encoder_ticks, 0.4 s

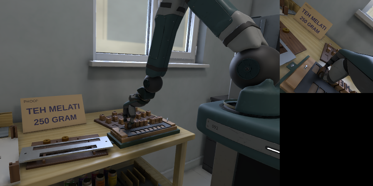R joints 83 36 132 -25 9, 138 -456 60, 10 -1 -100, 0 -100 1, 8, tips 15 32 124, 15 64 125, 6 45 63. Torso joints 626. Base. Camera 552 211 365, -56 -80 -20, -82 57 5
2989,2456,3545,1758,2151,8,15,32,124,15,64,125,6,45,63,626,0,0,2048

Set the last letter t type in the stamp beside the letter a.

2990,2456,3545,1758,2150,10,15,29,124,15,66,125,6,45,63,626,0,0,2048
